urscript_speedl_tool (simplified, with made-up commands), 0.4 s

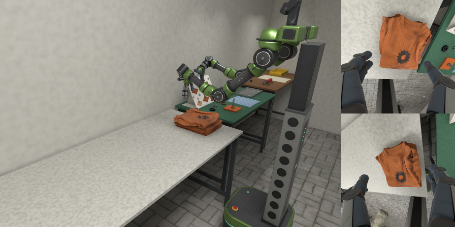R 250 539 2134, -24 94 -25, 72 35 61, 126, tips 0 -75 145, 12 74 146, -12 74 147. L 164 560 1908, 13 98 18, 46 -22 86, 112, tips 0 66 145, 12 -64 147, -12 -64 147. Base. Camera 1670, 1 36 93, 100 -3 0

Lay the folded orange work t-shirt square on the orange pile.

right: speedl(in_tool([-0.005, 0.014, 0.018, 0.00, 0.12, 0.02]), a=5)
right: rq_move(5)
right: set_thumb([0.000, 0.016, 0.000])
right: set_index([0.000, -0.015, 0.000])
right: set_middle([0.000, -0.012, 0.000])
left: speedl(in_tool([0.010, -0.014, 0.013, -0.04, 0.12, -0.06]), a=5)
left: rq_move(20)
left: set_thumb([0.000, 0.005, 0.000])
left: set_index([0.000, -0.005, 0.000])
left: set_middle([0.000, -0.007, 0.000])
set_base([0.000, 0.000, 0.000])
